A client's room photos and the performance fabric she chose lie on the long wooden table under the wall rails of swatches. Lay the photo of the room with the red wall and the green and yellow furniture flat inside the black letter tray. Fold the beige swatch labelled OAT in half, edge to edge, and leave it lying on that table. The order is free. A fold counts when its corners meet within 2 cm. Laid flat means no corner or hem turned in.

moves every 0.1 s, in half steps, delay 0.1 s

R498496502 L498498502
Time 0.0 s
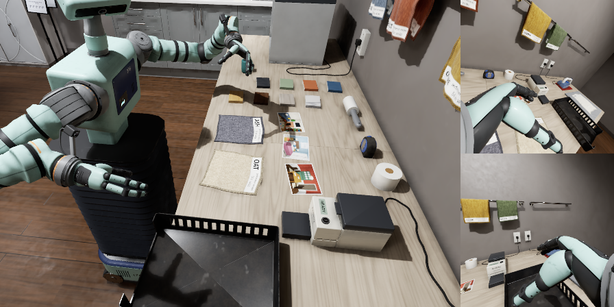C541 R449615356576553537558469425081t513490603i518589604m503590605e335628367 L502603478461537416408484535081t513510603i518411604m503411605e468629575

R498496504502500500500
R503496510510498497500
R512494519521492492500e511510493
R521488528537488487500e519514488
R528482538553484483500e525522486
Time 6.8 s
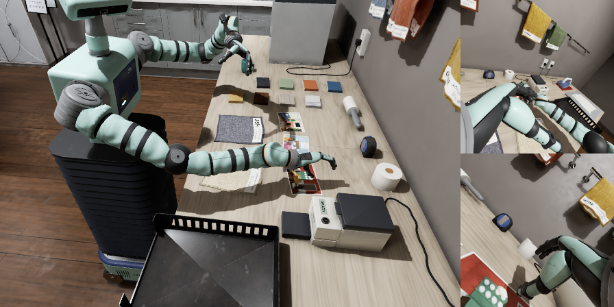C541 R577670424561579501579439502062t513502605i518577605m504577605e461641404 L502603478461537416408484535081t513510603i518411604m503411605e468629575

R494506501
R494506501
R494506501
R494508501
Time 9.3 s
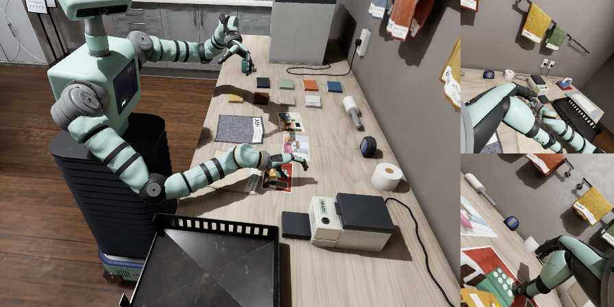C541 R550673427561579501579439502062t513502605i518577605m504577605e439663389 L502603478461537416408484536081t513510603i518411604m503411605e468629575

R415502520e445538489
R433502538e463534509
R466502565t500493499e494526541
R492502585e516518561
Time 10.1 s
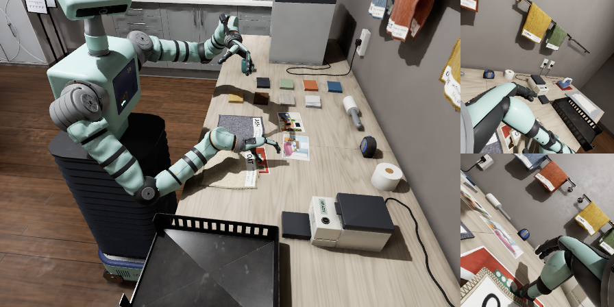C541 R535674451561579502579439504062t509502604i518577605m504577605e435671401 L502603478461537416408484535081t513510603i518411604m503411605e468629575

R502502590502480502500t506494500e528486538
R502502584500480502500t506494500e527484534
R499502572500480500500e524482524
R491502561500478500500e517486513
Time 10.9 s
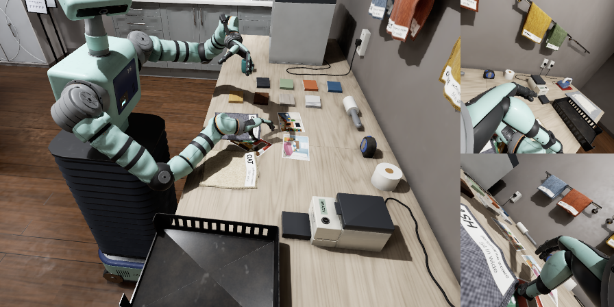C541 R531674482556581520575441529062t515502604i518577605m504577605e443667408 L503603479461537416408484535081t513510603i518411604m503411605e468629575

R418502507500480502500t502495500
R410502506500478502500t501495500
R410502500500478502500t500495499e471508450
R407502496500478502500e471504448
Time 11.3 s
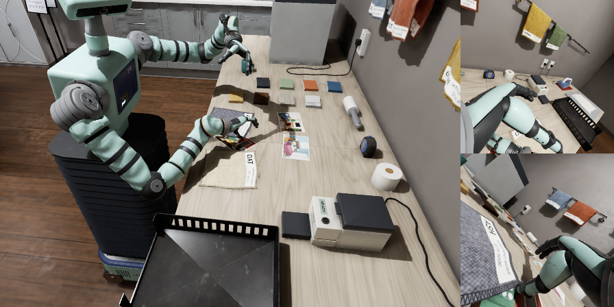C541 R513674484551581528570441540061t516503605i518577605m504577605e436670399 L502603479461537416408484536081t513510603i518411604m503411605e468629575

R407502492500478502500t499495499e469504449
R411500492500480502500e470500453
R419500493500480502500t499495500
R433500494498478502500t499495500
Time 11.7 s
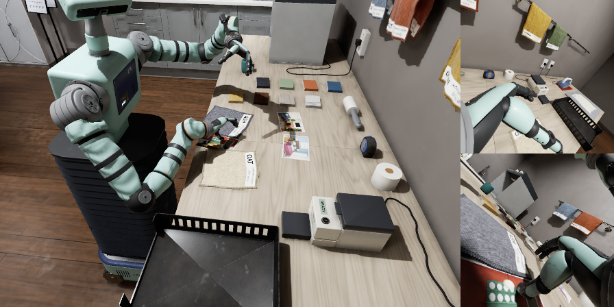C541 R496674483546582535565442549061t515503604i518577605m504577605e430670391 L502603478461537416408484536081t513510603i518411604m503411605e468629575

R447502497498478504500t499497500
R466502499500484504500
R484502499500492502500t500496499
R494500499500496500500
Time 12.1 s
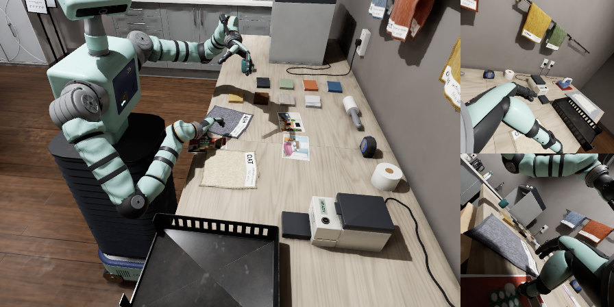C541 R484674483539583541558444559061t512503604i518577605m504577605e429667384 L502603478461537416408484535081t513510603i518411604m503411605e468629575

R496500498
hold
R496494500t501496500
R498480500
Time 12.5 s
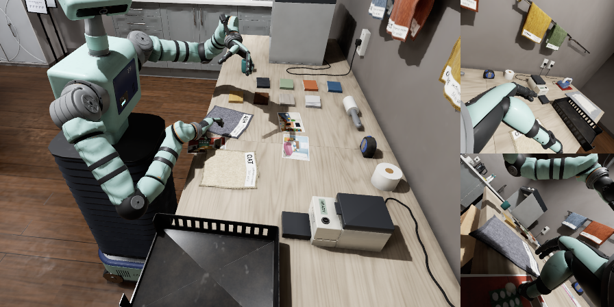C541 R484674483539583541557444559061t512503604i518577605m504577605e429667383 L502603478461537416408484535081t513510603i518411604m503411605e468629575

R494472497506500495500t500503501i500498500m500499500
R481472492517498484500t500509501i500495501m500498500
R463480485526498478500t500506500i500496500m500496500
R442490481528500475500t500503500m500499500
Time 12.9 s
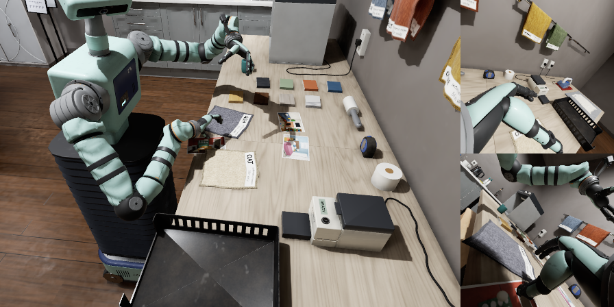C541 R481669482544576548553435555057t513505605i518574606m504575605e421670381 L503603479461537416408484536081t513510603i518411604m503411605e468629575

R430500480528500473500m500499500
R426504481528498473500t500501500i500499500
R424506483530498473500t500506500i500497500m500498500
R424510483530498473500t500504500i500496500m500496500
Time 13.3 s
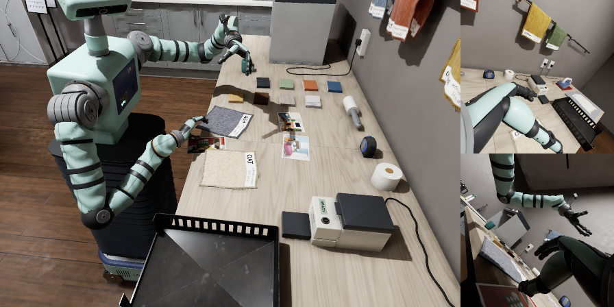C541 R469668478555557560540418541054t513507604i517572605m504574605e398677381 L502603478461537416408484535081t513510603i518411604m503411605e468629575

R426518483528498473500t500505500i500495500m500495500
R434532484528498475500i500496500m500495500
R457546488528498475500t499504500i500495500m500495500
R487558491528498475500m500495500
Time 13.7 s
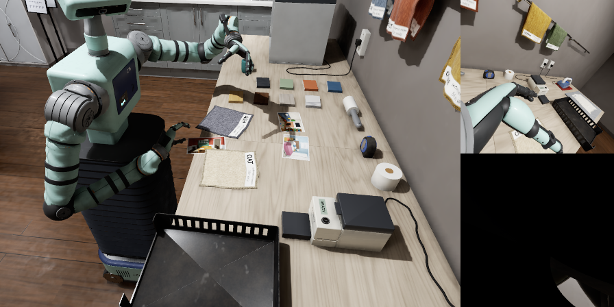C541 R452673475564528571520404520042t513512604i517567605m504568605e363679396 L502603478461537416408484535081t513510603i518411604m503411605e468629575

R514554495528500475500t500504500i500495500m500495500
R536530497526500478500t500501500i500499500m500498500
R542510498519500484500t500504500i500497500m500499500
R534502501507500493500t500501500i500499500m500498500
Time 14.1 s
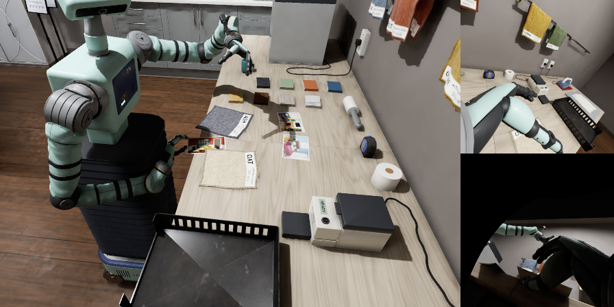C541 R457681474566502575502400501035t513515605i517562605m504564605e371684405 L503603478461537416408484535081t513510603i518411604m503411605e468629575

R520498500m500499500
R506496499500500500500t500504499i500497499m500497499
R500498500t500501500i500499500m500498500
Rt500502500m500499500
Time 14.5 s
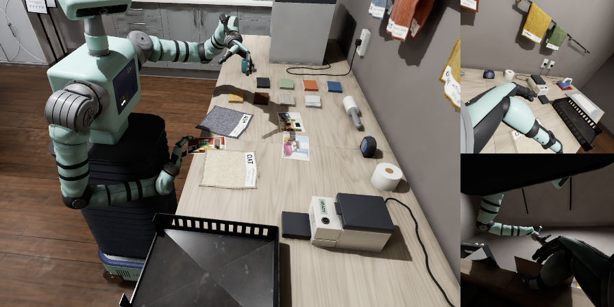C541 R461682474566499575500400499031t513517604i517561605m504562605e374685406 L502603478461537416408484535081t513510603i518411604m503411605e468629575

Rt500505499i500497500m500499500
Rt500503500i500497500m500496500
Rt500503500i500496500m500495500
Rt500502500i500496500m500495500
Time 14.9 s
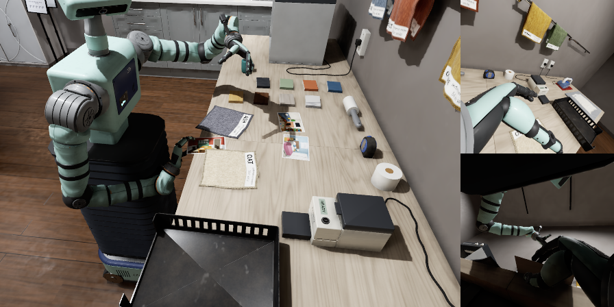C541 R461682474566499575500400499023t513522604i517557605m504558605e374685406 L502603478461537416408484535081t513510603i518411604m503411605e468629575

Rt500503500i500496500m500495500
Rt500503500i500496500m500495500
Rt500503500i500496500m500495500
Rt500503500i500496500m500495500
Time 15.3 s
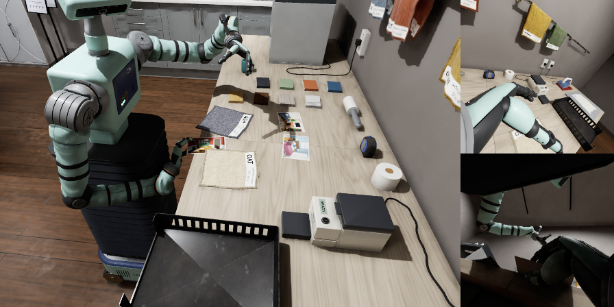C541 R461682474566499575500400499014t513525604i517552605m504552605e374685406 L502603478461537416408484535081t513510603i518411604m503411605e468629575

Rt500503500i500496500m500495500
Rt500503500i500496500m500495500
Rt500503500i500496500m500495500
Rt500503500i500495500m500495500
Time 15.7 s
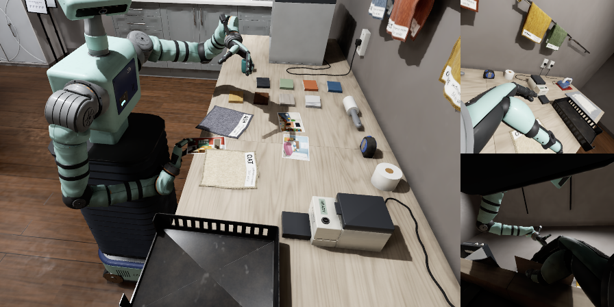C541 R461682474566499575500400499006t513528604i517547605m504546605e374685406 L502603478461537416408484535081t513510603i518411604m503411605e468629575

Rt499503500i500495500
Rt499503501i500495500m500495500
Rt500504500i500495499m500495500
Rt500505500i500495498
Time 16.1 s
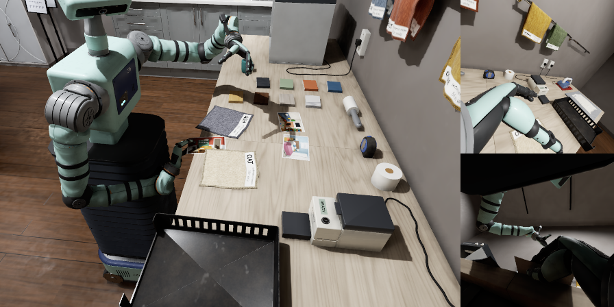C541 R461682474566499575500400499000t513530605i517542605m504542607e374685406 L502603478461537416408484535081t513510603i518411604m503411605e468629575

Rt500507500
Rt500504499i500499500
Rt501509497i500496499m500494497
Rt501511496i499493498
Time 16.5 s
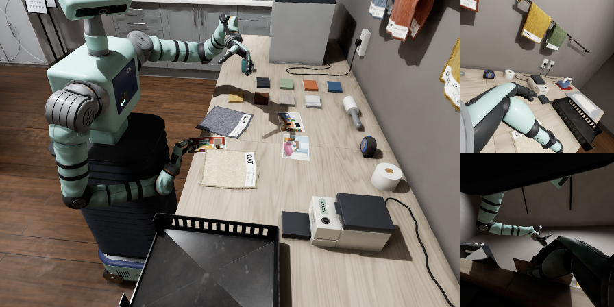C541 R461682474566499575500400499000t513531606i518542605m503542607e374685406 L502603478461537416408484535081t513510603i518411604m503411605e468629575

hold
Rm501494497
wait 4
R500500498
hold
hold
R490498501500496500500
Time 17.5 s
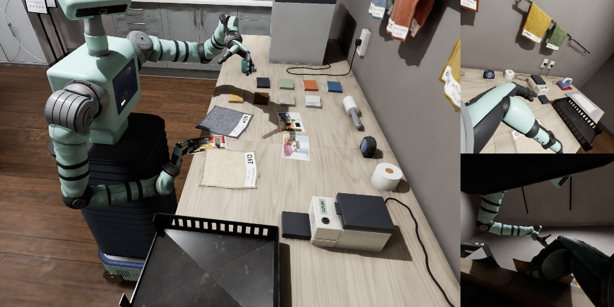C541 R461682474566499575500400499000t512531605i517541605m503542607e374685406 L502603478461537416408484535081t513510603i518411604m503411605e468629575

R478498502500494500500
R466498501500494500500
R456496502500494500500
R450494504500492498500
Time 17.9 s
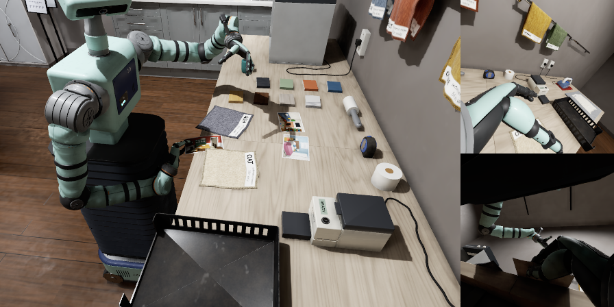C541 R456682474563500577500400499000t512531605i517541605m503541607e370684404 L502603478461537416408484535081t513510603i518411604m503411605e468629575

R450494504500492498500
R456496502500492500500
R464492501502494500500e480492496
R478480502e484494497
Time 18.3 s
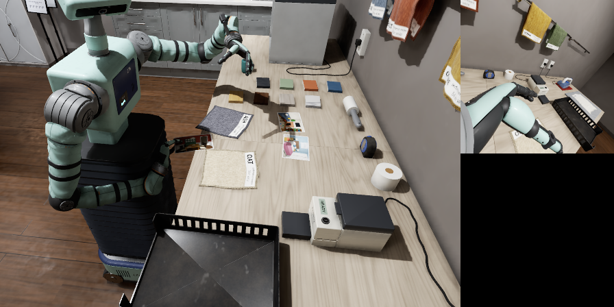C541 R446681475559500581500400499000t512531605i517541605m503541607e364681401 L502603478461537416408484535081t513510603i518411604m503411605e468629575

R494460501e491496493
R504438500500498500500e495496490
R510420499
R518410496498504502500
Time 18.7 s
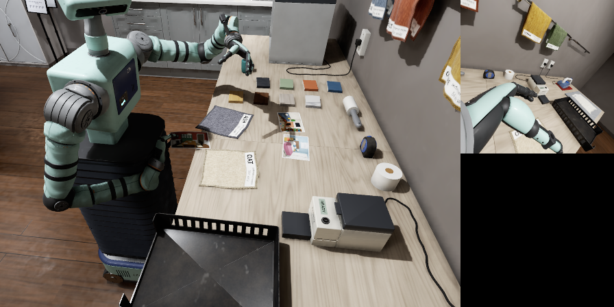C541 R445671475558500581501400499000t512531605i517541605m503540607e363680399 L502603478461537416408484535081t513510603i518411604m503411605e468629575

R528406493498508504500
R541412484497512506500
R551422469495516510500
R556438451495516512500
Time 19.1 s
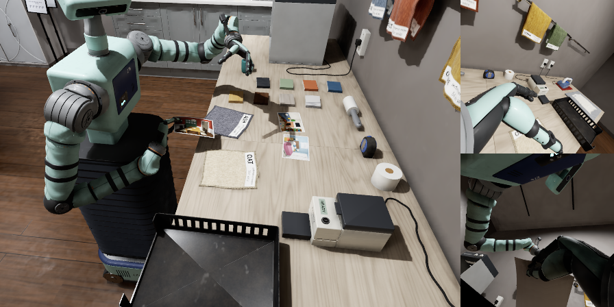C541 R453652473563505577505400502000t512531605i517541605m503540607e368681396 L502603478461537416408484535081t513510603i518411604m503411605e468629575

R561454436495518512500
R562468426495520512500
R559476422495518512500
R557480421493518513500
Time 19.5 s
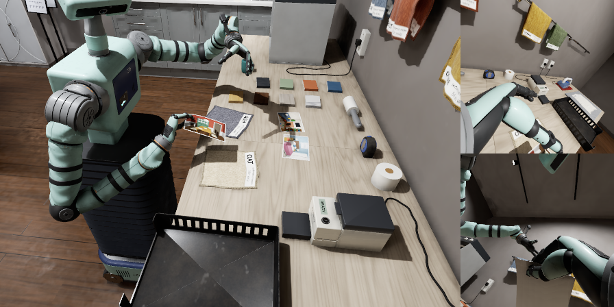C541 R467643458571515569516401505000t513531605i517541605m503540607e376679386 L502603478461537416408484535081t513510603i518411604m503411605e468629575

R557484421493520513500
R559484420495520510500
R561484420495520510500
R559484420493520513500
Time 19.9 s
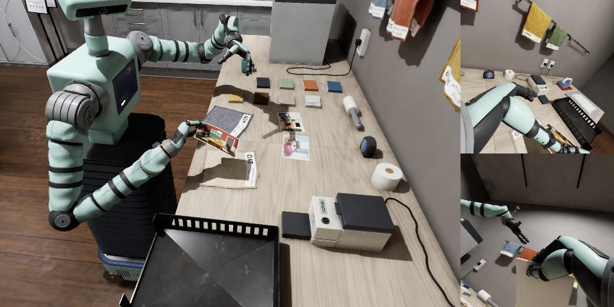C541 R480640440577525558526404507000t513531605i517542605m503540606e383673375 L502603478461537416408484535081t513510603i518411604m503411605e468629575

R559484418493520513500
R559484416493520513500
R555484415493518513500
R546484411493518513500
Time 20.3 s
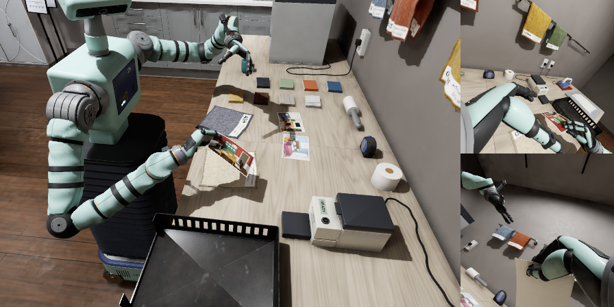C541 R492638424581535547535407508000t513532605i517542605m503540606e388666366 L502603478461537416408484535081t513510603i518411604m503411605e468629575

R538484408493520513500
R530486405493520513500
R519488402493520513500
R509488401493518513500
